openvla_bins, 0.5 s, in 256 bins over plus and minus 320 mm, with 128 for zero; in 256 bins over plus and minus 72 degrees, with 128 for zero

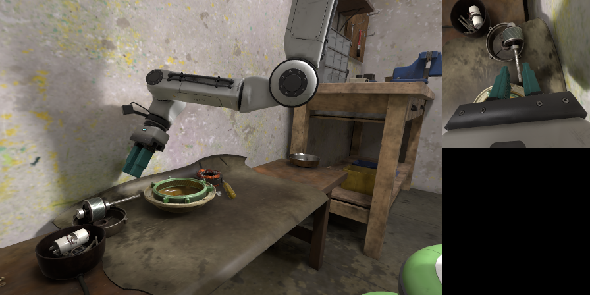R -230 60 629, -39 88 -26, -76 -15 63, 26. Camera 766, 3 -98 -20

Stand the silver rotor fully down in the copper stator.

123 139 125 124 127 131 72
